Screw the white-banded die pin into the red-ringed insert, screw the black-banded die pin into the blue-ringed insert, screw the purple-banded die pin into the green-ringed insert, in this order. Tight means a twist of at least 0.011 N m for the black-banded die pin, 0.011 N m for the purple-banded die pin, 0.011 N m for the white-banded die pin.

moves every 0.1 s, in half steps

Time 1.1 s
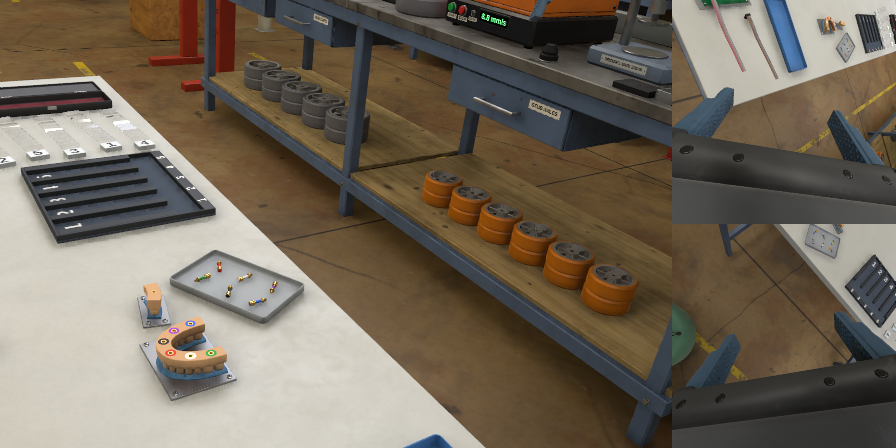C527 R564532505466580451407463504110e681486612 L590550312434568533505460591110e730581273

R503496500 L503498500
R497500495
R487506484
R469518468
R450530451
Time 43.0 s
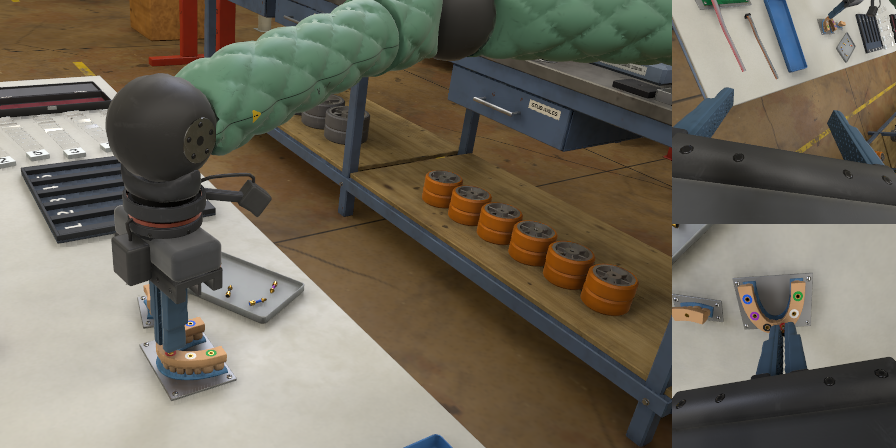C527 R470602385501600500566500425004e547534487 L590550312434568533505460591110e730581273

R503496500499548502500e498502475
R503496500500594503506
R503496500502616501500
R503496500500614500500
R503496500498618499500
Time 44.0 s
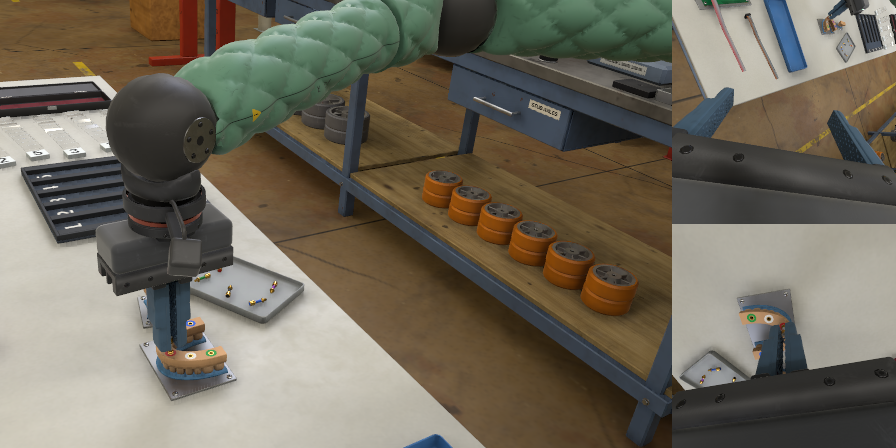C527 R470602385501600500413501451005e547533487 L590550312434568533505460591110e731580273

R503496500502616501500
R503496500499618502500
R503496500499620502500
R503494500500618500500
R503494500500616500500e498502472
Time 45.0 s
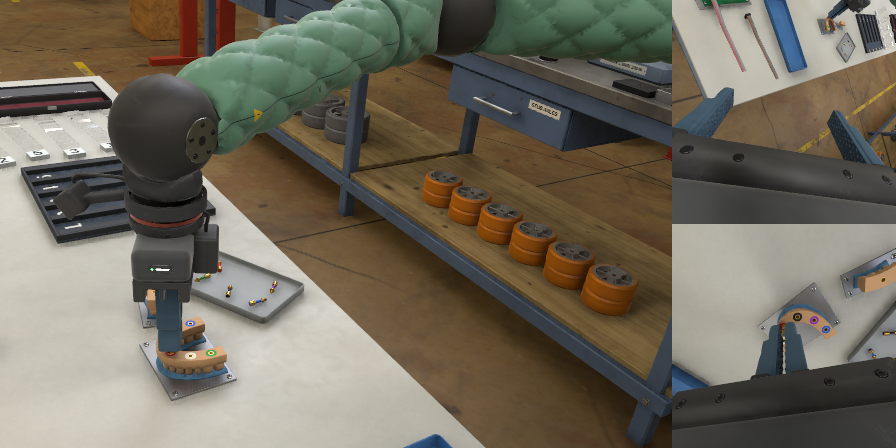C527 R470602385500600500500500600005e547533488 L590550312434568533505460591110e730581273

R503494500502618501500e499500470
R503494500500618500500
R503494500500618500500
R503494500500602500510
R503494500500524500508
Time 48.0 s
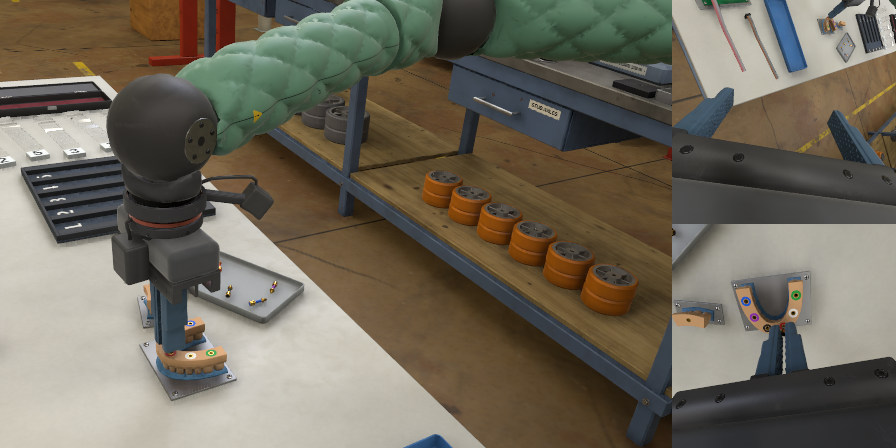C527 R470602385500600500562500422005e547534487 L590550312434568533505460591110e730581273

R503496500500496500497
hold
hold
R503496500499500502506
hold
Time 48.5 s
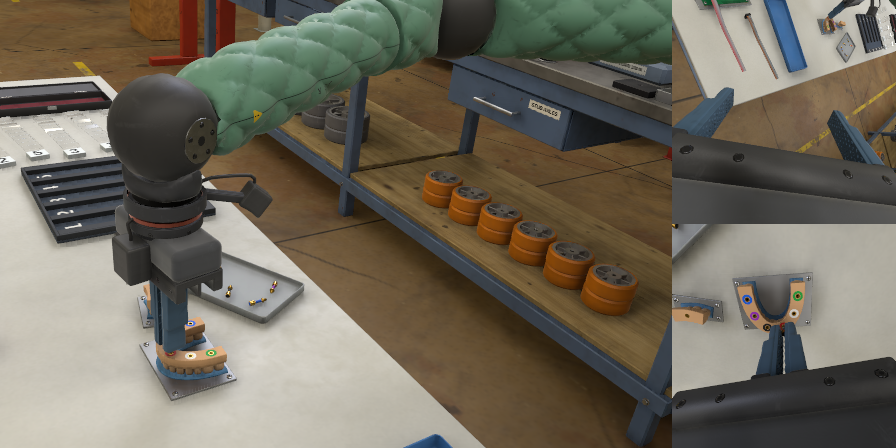C527 R470602385500600500566500425004e547534487 L590550312434568533505460591110e730581273

hold
hold
hold
hold
R503498500
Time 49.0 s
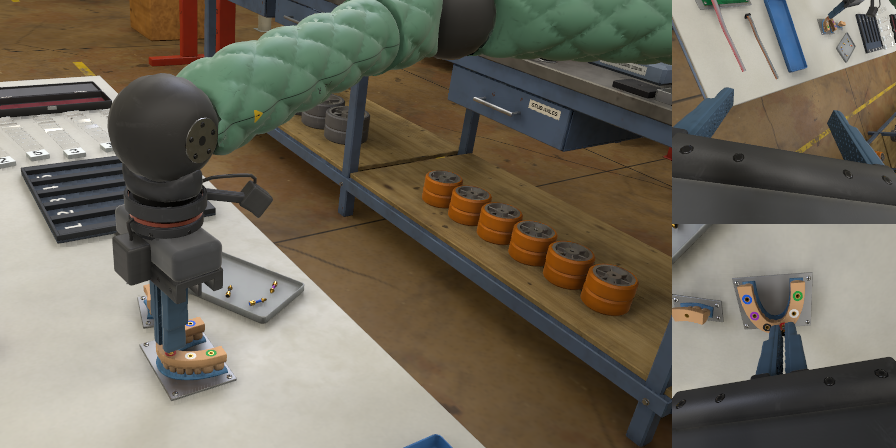C527 R470602385500600500566500425005e547534487 L590550312434568533505460591110e730581273

hold
hold
R503498500500546500500
R503498500500592500500e499504473
R503498500500616500500
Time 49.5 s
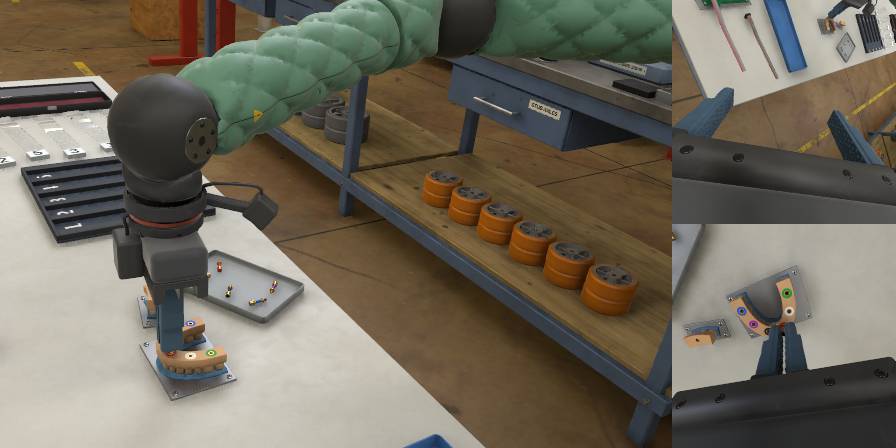C527 R470602385500600500531500405005e547533487 L590550312434568533505460591110e730581273

R503498500500618500500
R503498500500620500500
R503498500500618500500
R503498500500618500500
R503498500500618500500e501504477
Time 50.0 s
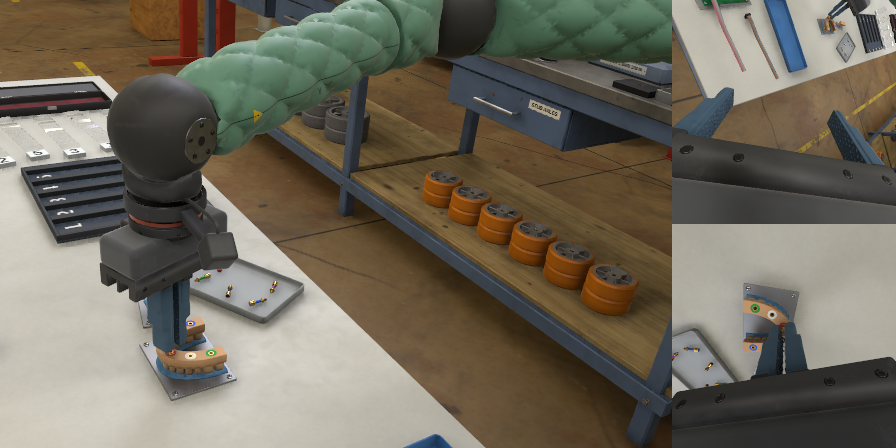C527 R470602385500600500433500426005e547534487 L590550312434568533505460591110e731580273

R503498500500618500500
R503498500500618500500
R503496500500618500500
R503496500500618500500
R503496500502616501500
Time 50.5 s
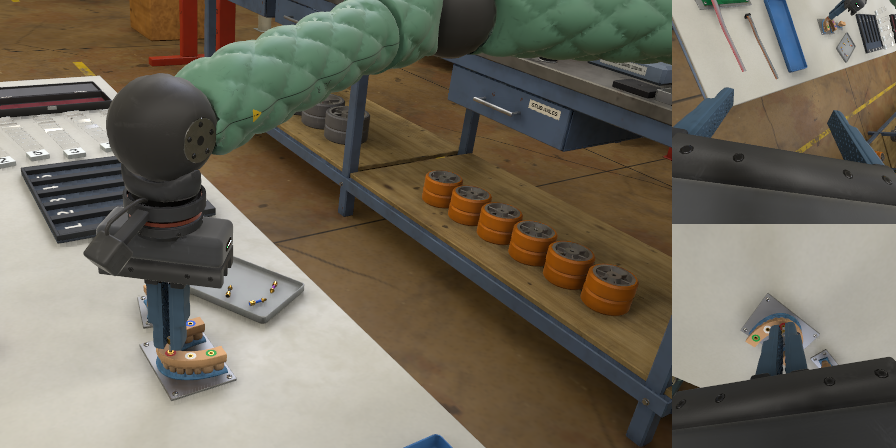C527 R470602385501600500402501521005e547533487 L590550312434568533505460591110e730581273

R503496500502618501500e499504473
R503496500500616500500
R503496500500616500500
R503496500502618501500
R503496500502618501500
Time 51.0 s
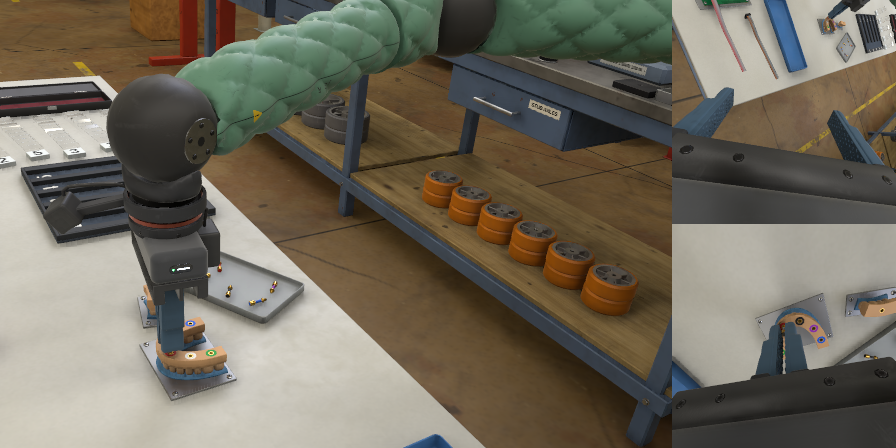C527 R470602385500600500469500595005e547533487 L590550312434568533505460591110e730581273

R501496498500616500500e501506474
R503496500500618500500
R503496500502618501500
R503496500502618501500
R503496500500616500500
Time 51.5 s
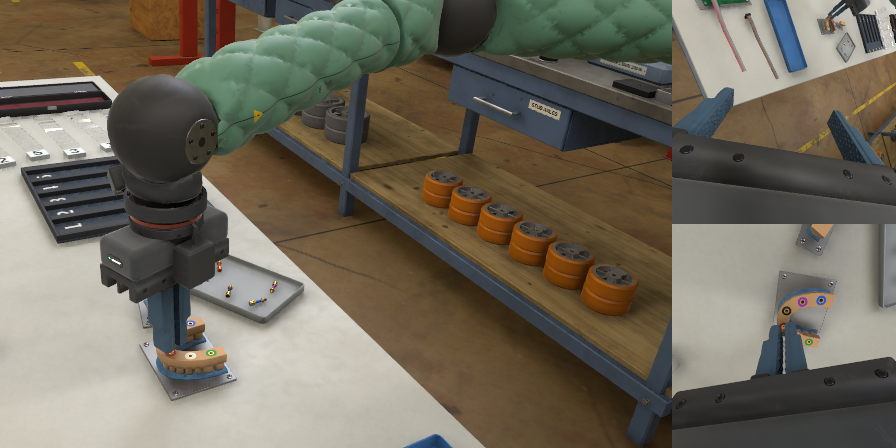C527 R470602385500600500567500574005e547532487 L590550312434568533505460591110e730581273

R503496500500602500510e499506473
R503496500500524500508
R503496500500440500500
R503496500499392502500
R503496500499384502500
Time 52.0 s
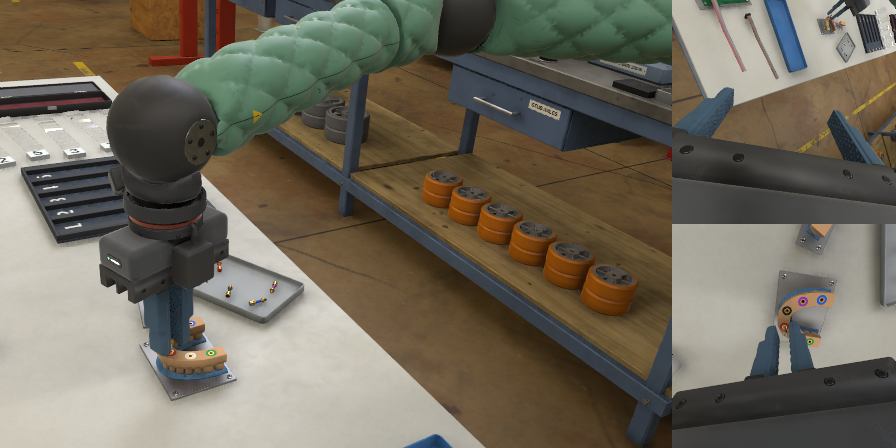C527 R470602385500600500560500580013e547533487 L590550312434568533505460591110e730581273

R502496501500380500500e502504476
R503496500500382500500
R503494500500382500500
R504496501499384502500
R503496500499384502500
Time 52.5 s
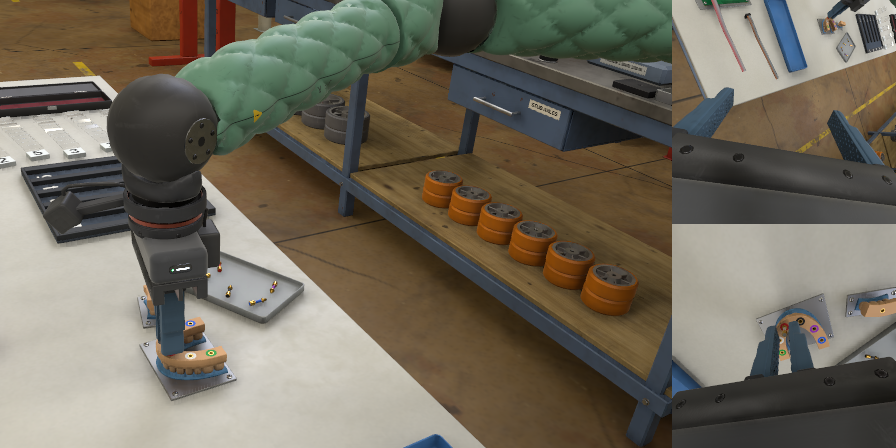C527 R470602385500600500451500587013e547532487 L590550312434568533505460591110e730581273

R503496500500382500500
R503496500500382500500
R503496500500382500500
R503496503500384500500e501506477
R503494500500384500500
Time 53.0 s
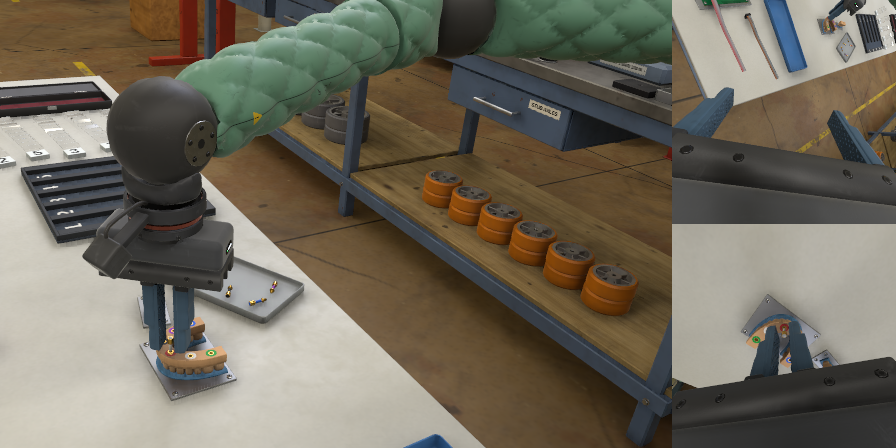C527 R470602385500600500400500501013e547533487 L590550312434568533505460591110e730581273

R502494501499382502500
R503496500500382500500
R503496503500384500500
R504496498500382500500e501508474
R503496500500384500500
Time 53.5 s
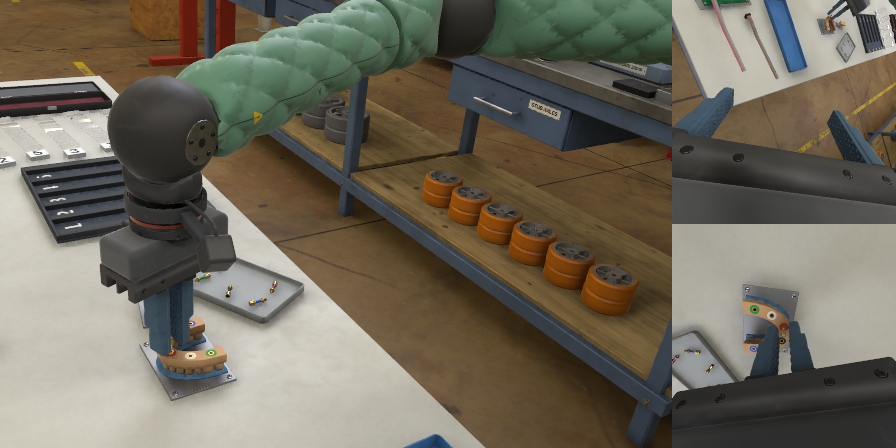C527 R470602385500600500448500414013e547533487 L590550312434568533505460591110e730581273

R503494500500382500500
R504496501500382500500
R503496500500382500497e501506474
R503496500500380500497
R503494500500392500500
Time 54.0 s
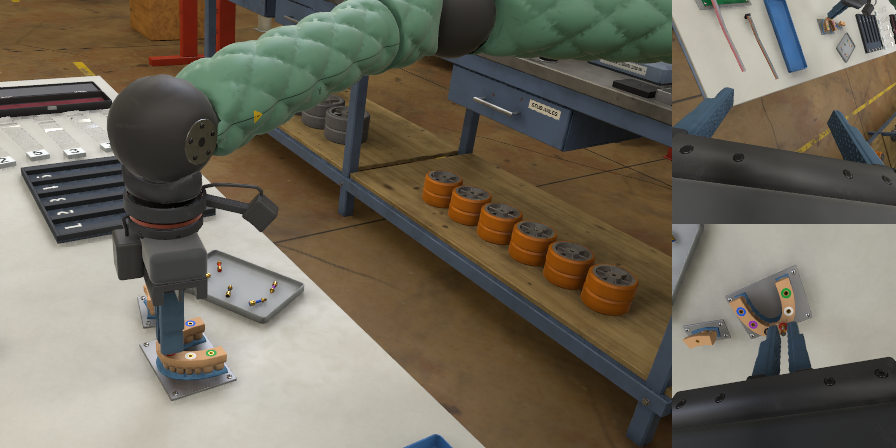C527 R470602385500600500549500413010e547533487 L590550312434568533505460591110e730580273

R504496501500430500497
R503494500500472500500
R503494500500494500497
hold
hold
R503494500500502500506
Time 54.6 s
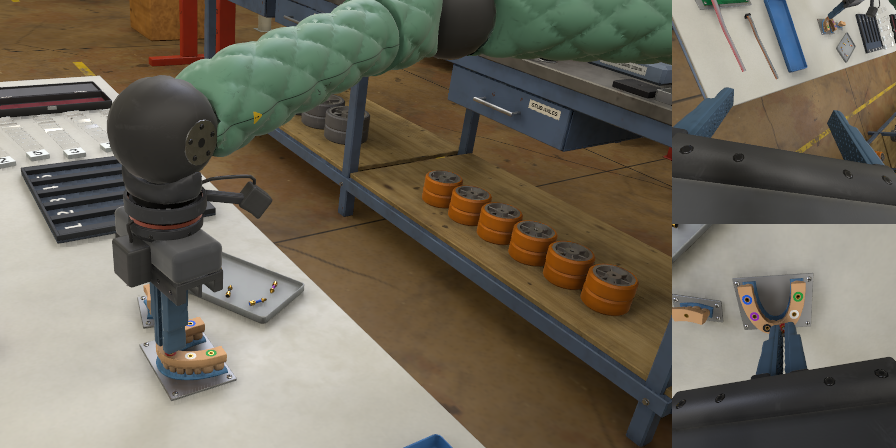C527 R470602385500600500566500425004e547533487 L590550312434568533505460591110e730581273

hold
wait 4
R503492500
hold
hold
R503492500499546502500
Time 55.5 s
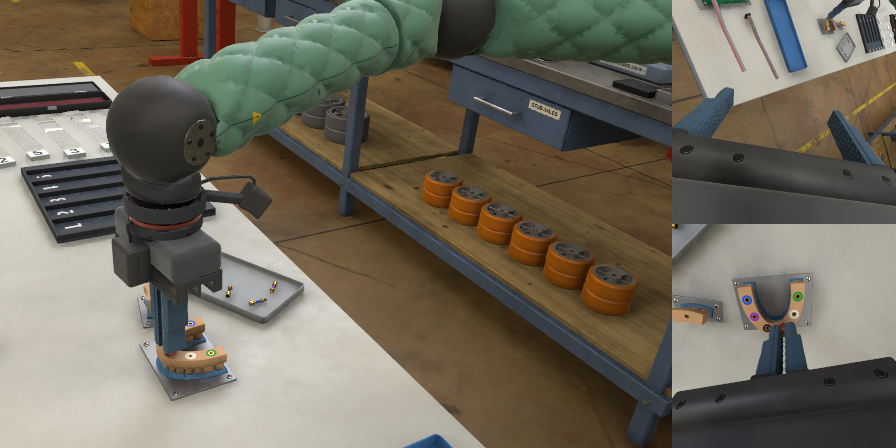C527 R470602385500600500564500423005e547533487 L590550312434568533505460591110e731581273

R503492500499592502500
R503492500500614500500
R503492500500616500500e499502473
R503492500500618500500e499500473
R503492500500618500500
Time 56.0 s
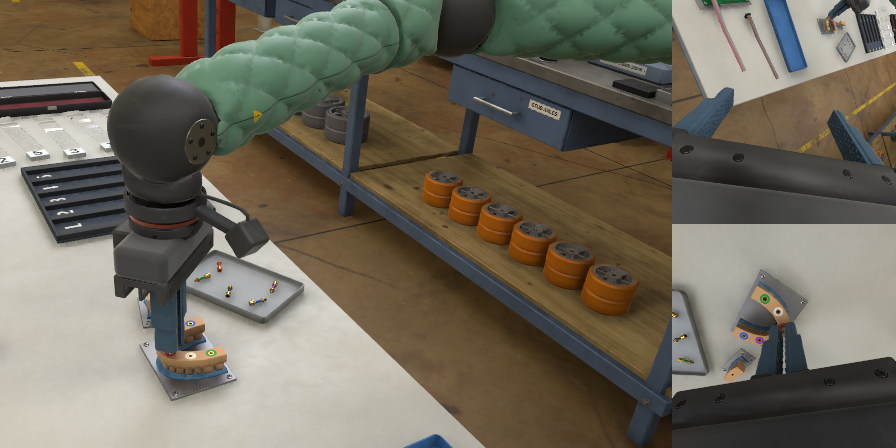C527 R470602385500600500468500405005e547533487 L590550312434568533505460591110e730581273

R503494500500618500500
R503494500500616500500
R503494500500616500500
R503494500502618501500
R503494500502618501500
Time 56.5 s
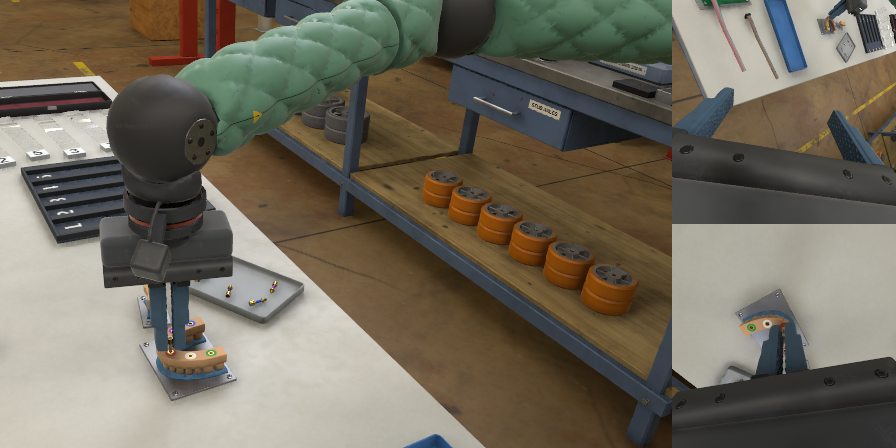C527 R470602385500600500402500479005e547533487 L590550312434568533505460591110e730581273

R503494500500616500500e499502473
R503494500500618500500
R503494500500618500500
R503494500502618501500
R503494500502618501500
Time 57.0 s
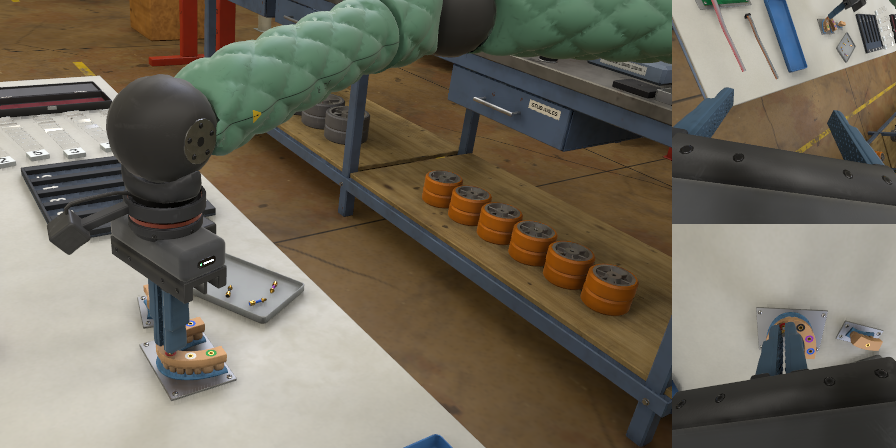C527 R470602385500600500433500575005e547533487 L590550312434568533505460591110e730581273

R503494500502618501500
R503494500499616502500
R503494500499616502500e498504475
R503494500500616500500
R503494500501620498500
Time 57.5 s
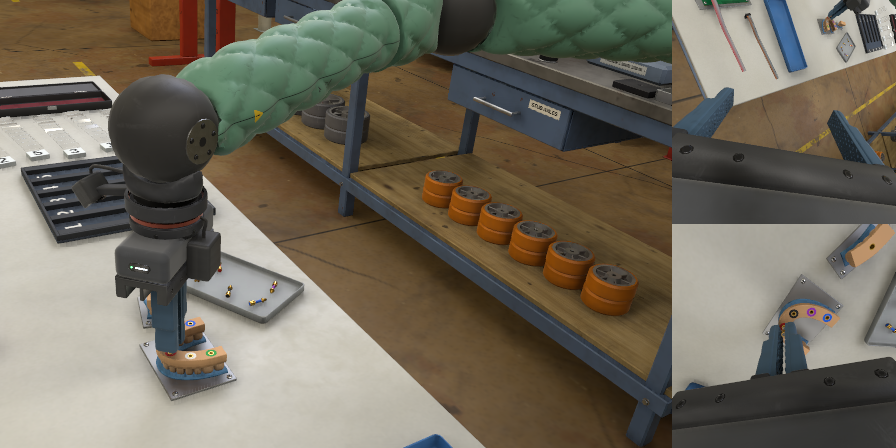C527 R470602385500600500531500595005e547532487 L590550312434568533505460591110e730581273

R503494500500620500500
R503494500500616500500
R503494500500602500510
R503494500500524500508e501502474
R503494500500440500500
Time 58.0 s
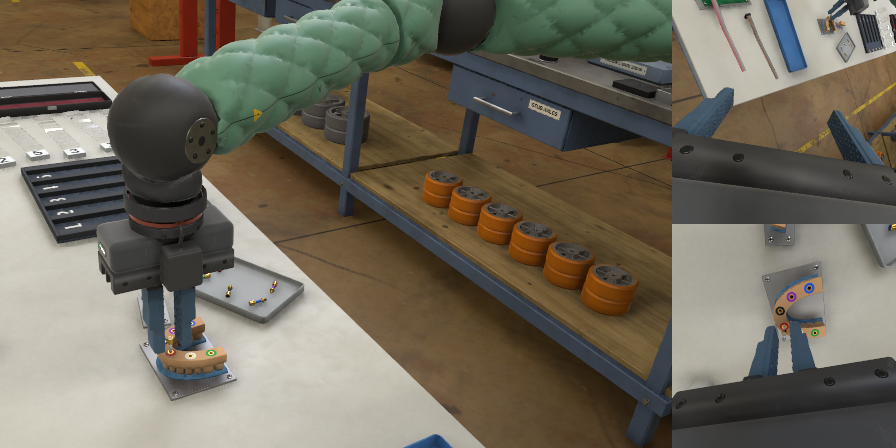C527 R470602385500600500581500559015e547532487 L590550312434568533505460591110e730581273

R503494500500392500500
R503496500500382500500
R503496500499382502500
R504498501499384502500
R503496503500380500500
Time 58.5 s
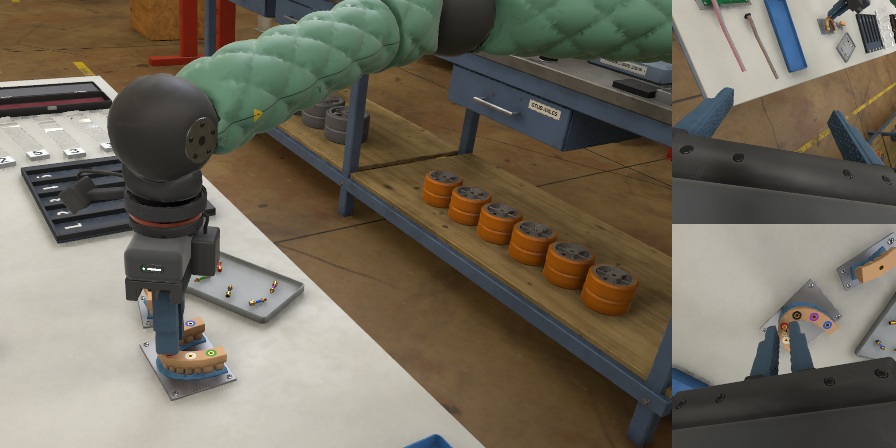C527 R470602385500600500491500600013e547533487 L590550312434568533505460591110e730581273

R502496501500382500500
R503494500500382500500e499504470
R503496500499384502500
R503494500499384502500
R504496501500380500500
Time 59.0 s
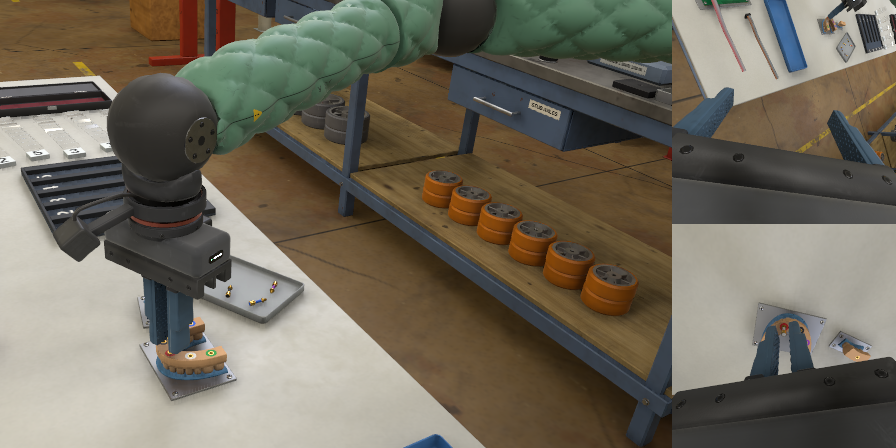C527 R470602385500600500410500543013e547533487 L590550312434568533505460591110e730581273

R504496501500380500500
R503496500500380500500
R503496500499384502500
R503494500499384502500e498504475
R502494501500384500500
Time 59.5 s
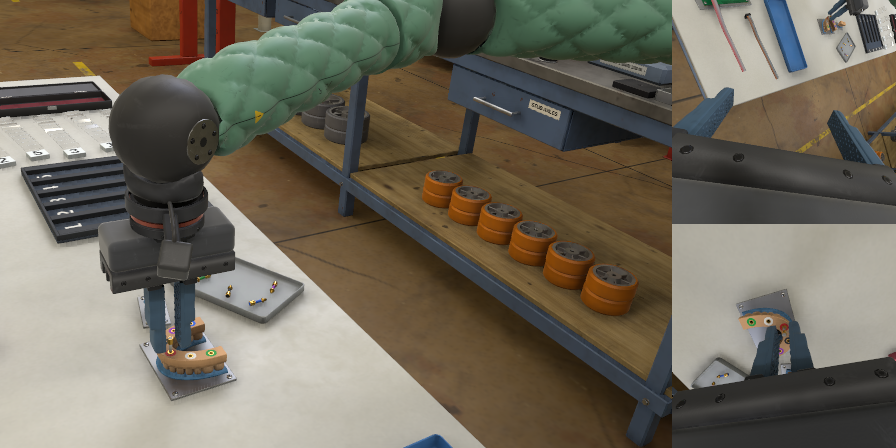C527 R470602385500600500418500443013e547533488 L590550312434568533505460591110e730581273

R503494500500382500500
R503496500500380500500
R504496501500382500500
R503496500500384500500
R503496500500384500497e499506470
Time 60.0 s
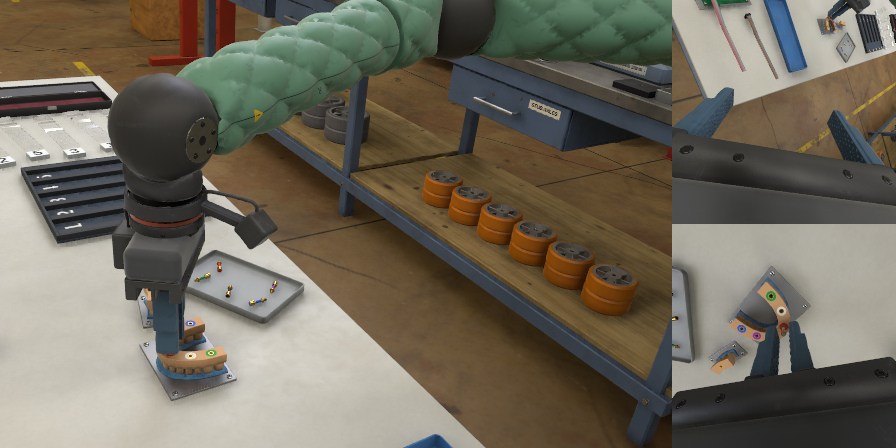C527 R470602385500600500509500400013e547534487 L590550312434568533505460591110e730581273

R503496500500382500497
R503494500500390500500
R504498501500428500500
R503496500500470500497
hold
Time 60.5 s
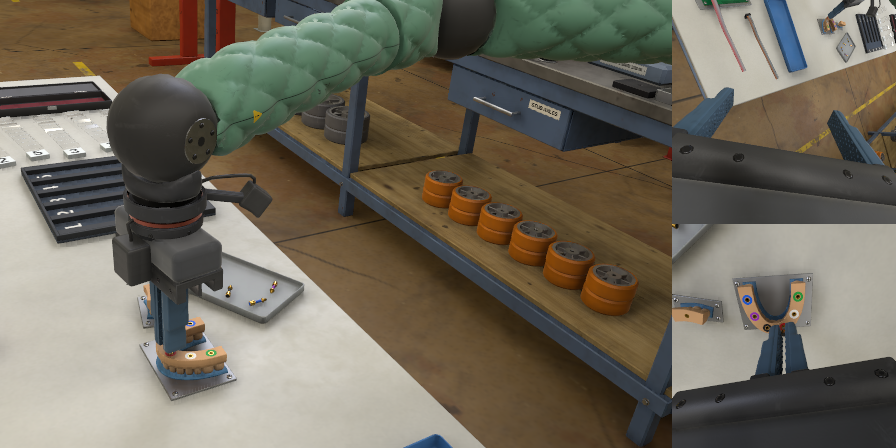C527 R470602385500600500566500425005e547533487 L590550312434568533505460591110e730581273

R503494500499500502497
hold
hold
R503494500500546500506
R503494500500592500500
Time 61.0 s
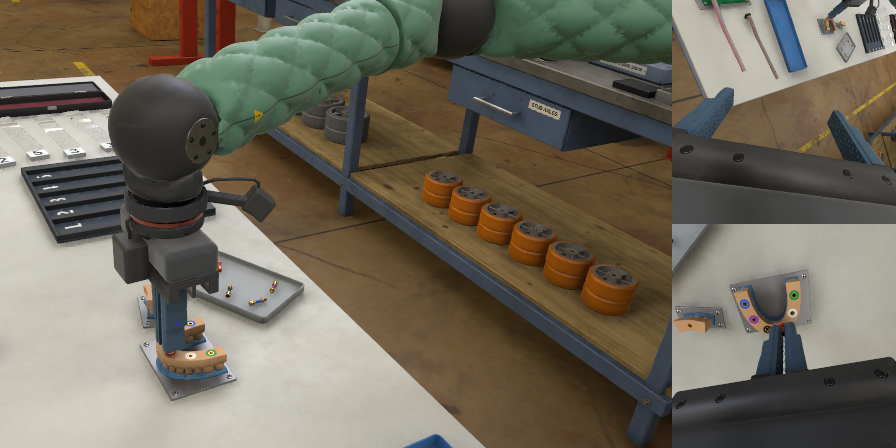C527 R470602385500600500550500413005e547534488 L590550312434568533505460591110e730581273

R503494500500614500500e499504473
R503494500500616500500
R503494500500614500500
R503494500500618500500
R503494500500618500500
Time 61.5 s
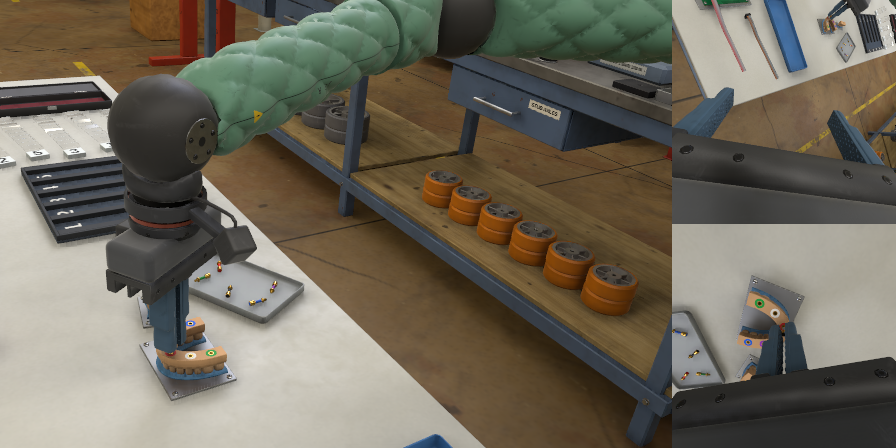C527 R470602385500600500450500413005e547533487 L590550312434568533505460591110e731580273

R503494500500616500500
R503494500500614500500e499502473
R503494500500618500500
R503494500502618501500
R503494500502616501500
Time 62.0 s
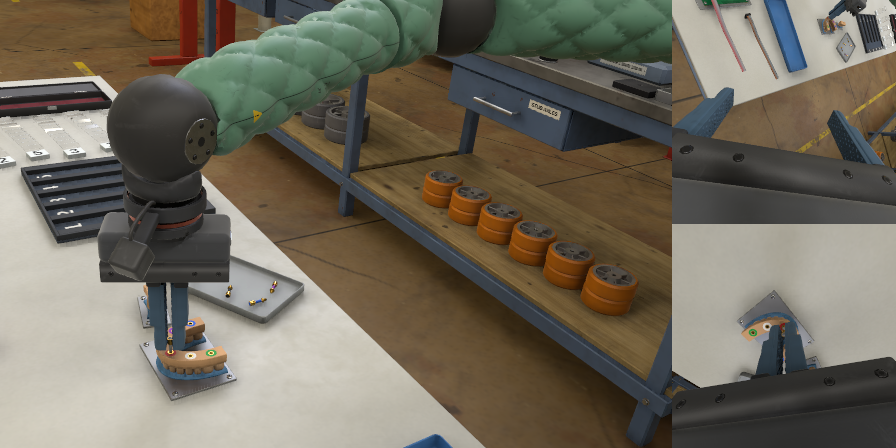C527 R470602385500600500400500498005e547533487 L590550312434568533505460591110e730581273

R503494500500616500500
R503494500500618500500
R503494500500618500500
R503494500502616501500e501500474
R503494500502616501500
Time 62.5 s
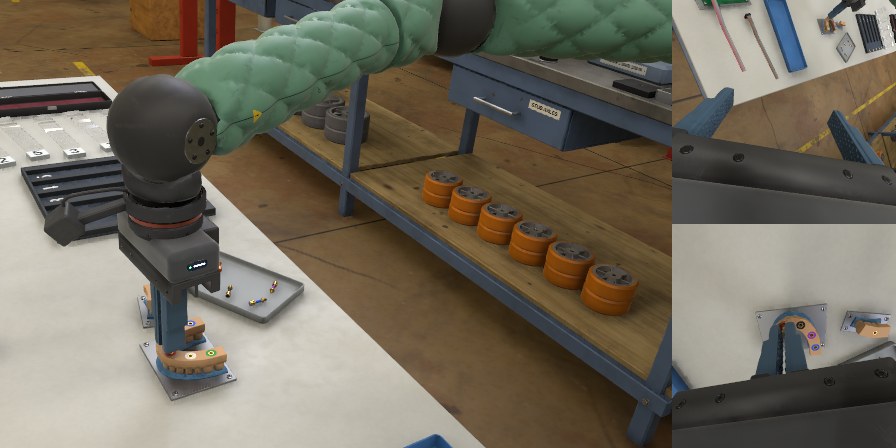C527 R470602385500600500447500585005e547533487 L590550312434568533505460591110e730581273

R503494500500616500500
R503494500500616500500
R503494500500618500500
R503494500502616501500
R503494500500618500500
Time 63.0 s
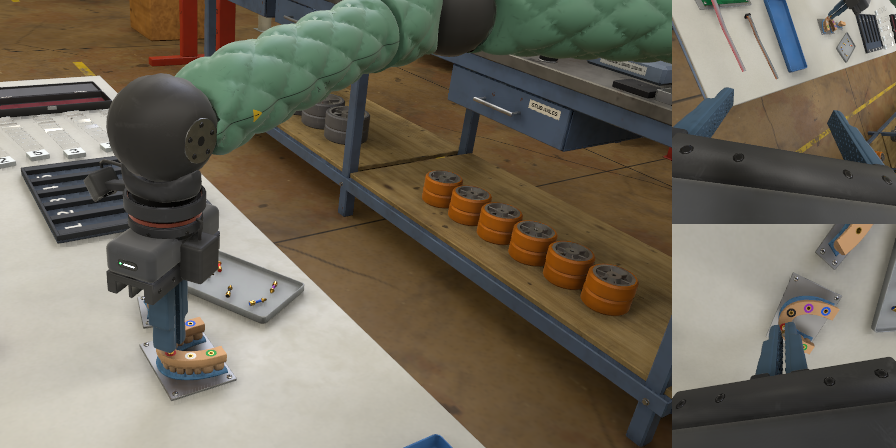C527 R470602385500600500546500589005e547532487 L590550312434568533505460591110e730581273

R504496498500616500500e501502474
R503496500500616500500
R503496500500614500500
R503496500500614500500
R503496500500618500500
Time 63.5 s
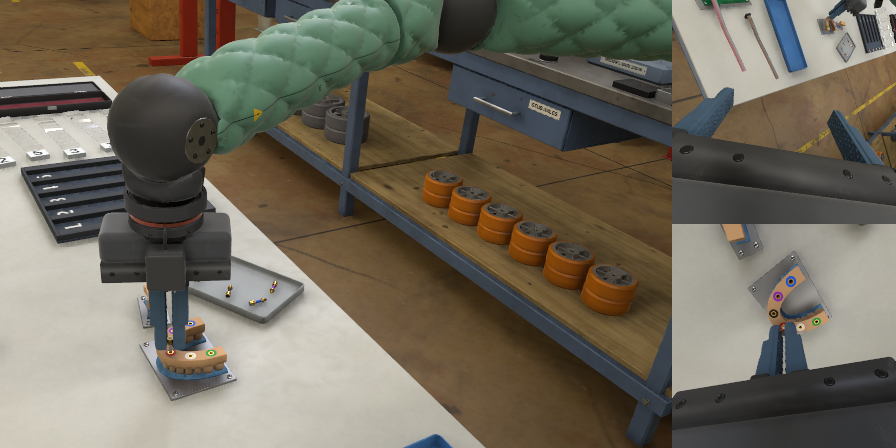C527 R470602385500600500600500507005e547532487 L590550312434568533505460591110e731581273

R503496500500610500500
R503496500500572500500
R503496500500528500510
R504496501500504500509
hold
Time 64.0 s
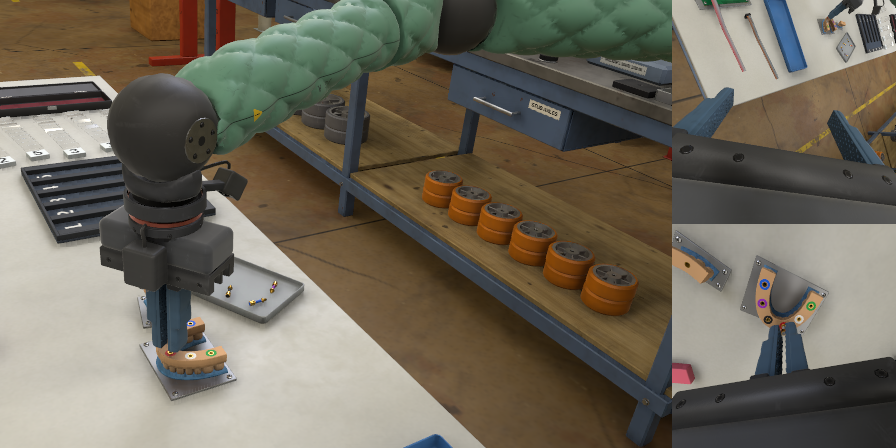C527 R470602385500600500594500465014e547532487 L590550312434568533505460591110e730580273

hold
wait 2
R503482505502500501500
R507468516506498500500
R513456546521490500500
R521458574539482497506
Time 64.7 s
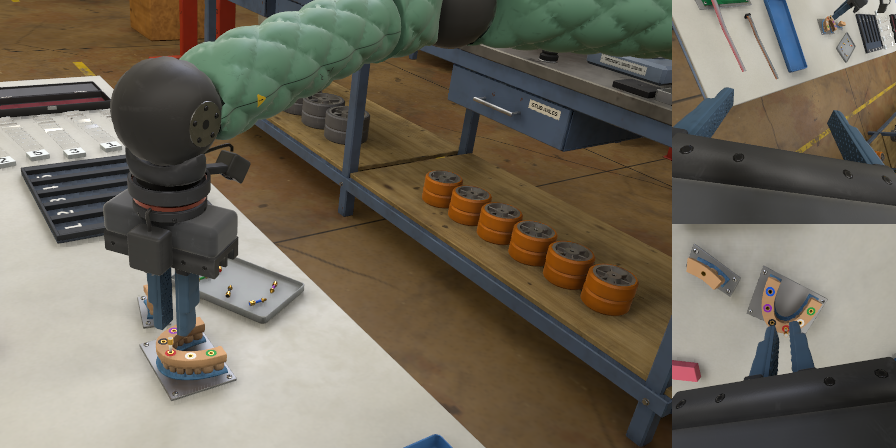C527 R471598389500600506595502468014e547529489 L590550312434568533505460591110e731580273

R527468594551476496500e499470483 Le492506503
R529484599555474492500
R527500600556476490500
R527512594556478487500
R521524576547482488500
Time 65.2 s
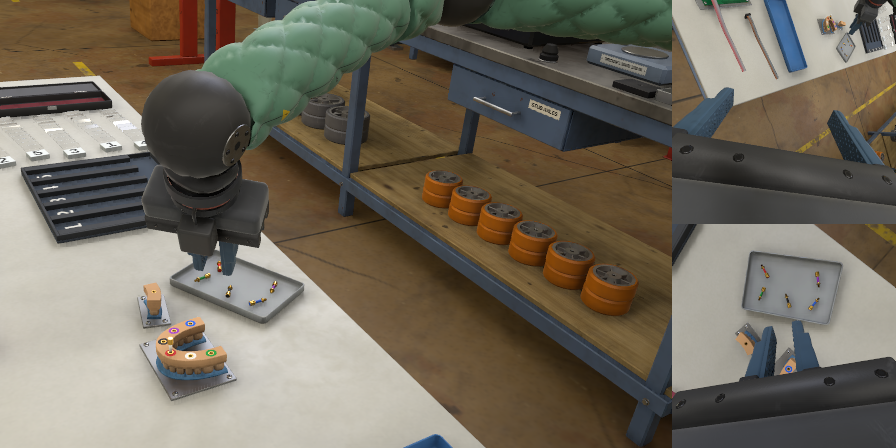C527 R478595414501587550599504491020e547523491 L590550312434568533505460591110e730581273

R516530556536486489500
R512528532522490493500
R507518514510496498500
R506508505
hold
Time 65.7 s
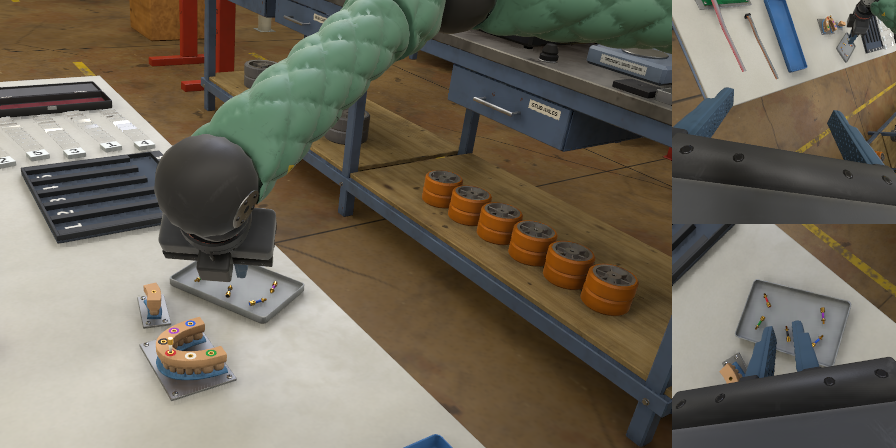C527 R480602422501577564600500498020e547525490 L590550312434568533505460591110e730581273

hold
hold
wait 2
R503498500
hold
R503498500
